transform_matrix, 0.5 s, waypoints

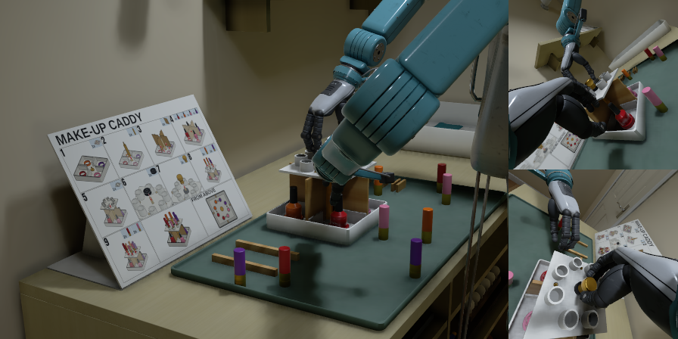R 457 1 175, 0 0 -100, 44 90 0, 30, tips 15 24 124, 24 69 126, 6 70 125. L 388 117 127, 29 -41 -86, -49 71 -50, 32, tips 15 -23 124, 23 -70 125, 6 -70 125. Base. Camera -208 1301 562, 52 -80 -28, -84 -54 -2
right matrix: -0.897 0.442 0.004 0.457 0.442 0.897 0.000 0.001 -0.004 0.002 -1.000 0.175; gripper: 0.030; thumb: 0.015 0.024 0.124; index: 0.024 0.069 0.126; middle: 0.006 0.070 0.125
left matrix: -0.823 -0.490 0.286 0.388 -0.568 0.712 -0.412 0.117 -0.002 -0.502 -0.865 0.127; gripper: 0.032; thumb: 0.015 -0.023 0.124; index: 0.023 -0.070 0.125; middle: 0.006 -0.070 0.125
base: 0.000 0.000 0.000

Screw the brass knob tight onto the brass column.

right matrix: -0.895 0.446 0.003 0.457 0.446 0.895 -0.001 0.000 -0.003 0.001 -1.000 0.174; gripper: 0.024; index: 0.024 0.065 0.126; middle: 0.006 0.061 0.125
left matrix: -0.823 -0.490 0.286 0.388 -0.568 0.712 -0.413 0.109 -0.001 -0.502 -0.865 0.127; gripper: 0.033; thumb: 0.016 -0.023 0.124; middle: 0.006 -0.071 0.125
